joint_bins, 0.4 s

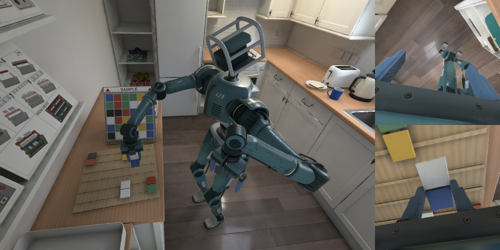R joints 87 -1 -109 47 -78 74 143, 567 -7 76, -1 0 -100, -99 11 1, 46. L joints 125 97 -97 128 -76 114 -125, 272 401 295, 0 0 -100, 34 -94 0, 110. Torso joints 475. Base. Camera 577 730 876, -31 -72 -62, -93 37 4

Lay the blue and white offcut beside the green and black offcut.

159 166 139 154 136 153 92 84 128 128 128 128 128 128 128 255 128 128 128 128
